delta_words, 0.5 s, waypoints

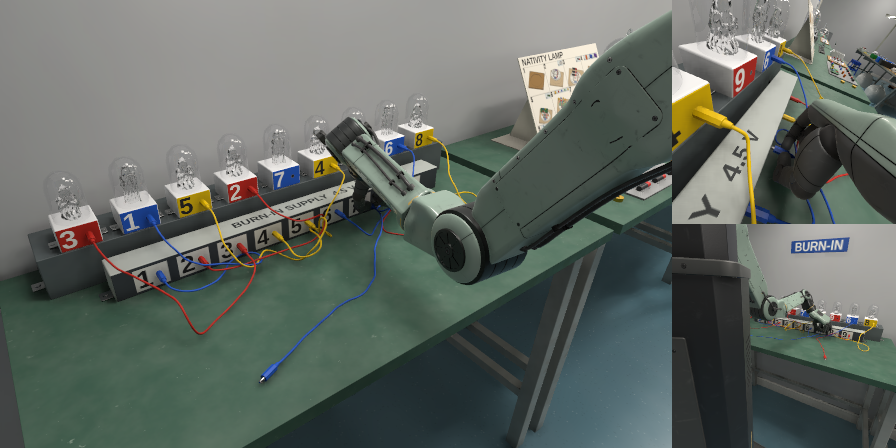R 84 530 965, -15 96 23, 84 0 54, 0, tips 22 43 128, 25 66 130, 8 54 75, -13 52 67. Base. Camera 554, 0 51 86, 100 0 0

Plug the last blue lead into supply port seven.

R left 7 down 1 away 8 cw 1t505523487i505479486m500500500r500499500 B500500500
